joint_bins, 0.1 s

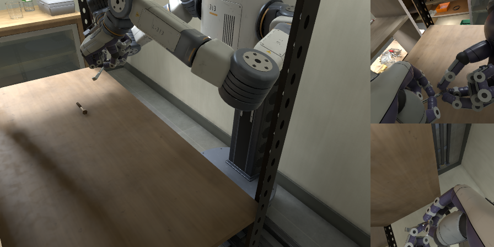R joints 45 37 -28 119 -89 75 38, 512 -55 964, 66 74 -14, -61 42 -67, 2, tips 16 37 124, 23 53 125, 6 54 125, -10 40 59, -21 40 53. L joints 85 26 -68 100 77 -74 38, 535 -32 951, -13 -15 -98, -78 63 1, 0, tips 17 -39 106, 19 -52 108, 6 -45 63, -10 -42 56, -22 -42 51. Torso joints 550. Camera 787 706 1279, -48 -67 -56, -81 58 1

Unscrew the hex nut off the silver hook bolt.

137 130 117 136 107 135 116 0 128 128 128 128 128 128 128 128 128 128 128 128 128 128 128 132 121 126 115 137 116 122 1 128 128 128 128 128 128 128 128 128 128 128 128 128 128 128 128
